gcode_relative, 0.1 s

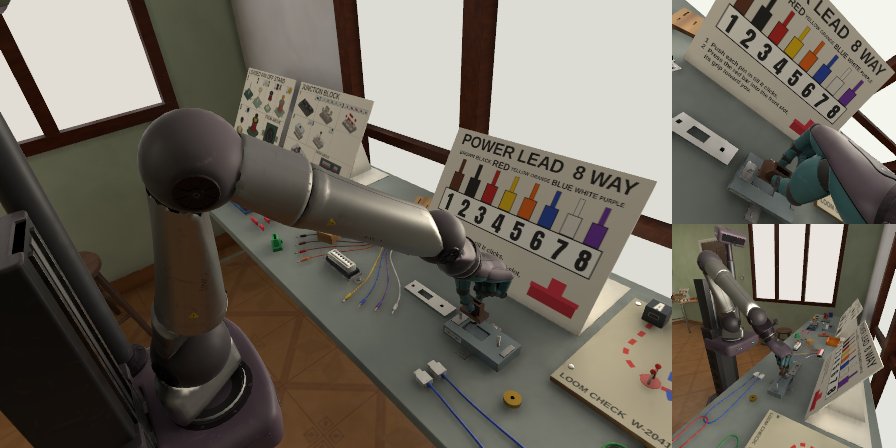R 527 -127 88, 0 0 -100, 100 7 0, 2, tips 15 33 124, 16 57 125, 7 44 64, -10 41 57, -22 41 51. Base. Camera 70 -522 650, 38 75 -53, 85 -51 -12

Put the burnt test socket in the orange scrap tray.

G91 G1 X4.4 Y21.3 Z5.7 A0.0 B0.0 C-0.7 S0.0
